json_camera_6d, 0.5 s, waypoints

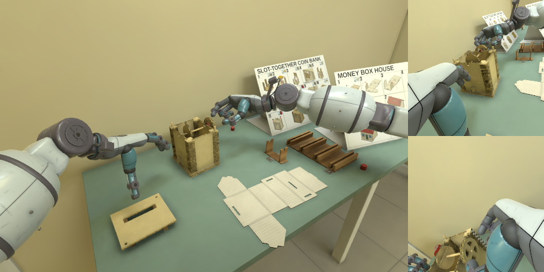R 54 -65 834, -78 60 -18, -49 -41 77, 37, tips 22 19 142, 23 97 144, 9 55 93. L -150 101 666, 43 76 49, -29 63 -72, 119, tips 21 35 139, 30 -151 139, 5 -151 140. Base. Camera 517, -6 -86 -51
{"right": {"position": [0.054, -0.065, 0.834], "rotation": [-0.385, -0.690, -0.613, -0.489, -0.411, 0.770], "gripper": 0.037, "thumb": [0.022, 0.019, 0.142], "index": [0.023, 0.097, 0.144], "middle": [0.009, 0.055, 0.093]}, "left": {"position": [-0.150, 0.101, 0.666], "rotation": [0.856, -0.161, -0.492, -0.294, 0.630, -0.719], "gripper": 0.119, "thumb": [0.021, 0.035, 0.139], "index": [0.030, -0.151, 0.139], "middle": [0.005, -0.151, 0.140]}, "base": [0.000, 0.000, 0.000]}

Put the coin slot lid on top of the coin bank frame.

{"right": {"position": [0.053, -0.065, 0.834], "rotation": [-0.385, -0.690, -0.613, -0.489, -0.411, 0.770], "gripper": 0.036, "thumb": [0.021, 0.019, 0.141], "index": [0.022, 0.098, 0.144], "middle": [0.009, 0.054, 0.092]}, "left": {"position": [-0.166, 0.177, 0.613], "rotation": [0.643, 0.296, -0.706, -0.752, 0.415, -0.512], "gripper": 0.119, "thumb": [0.022, 0.035, 0.139], "index": [0.030, -0.150, 0.139], "middle": [0.005, -0.151, 0.140]}, "base": [0.000, 0.000, 0.000]}
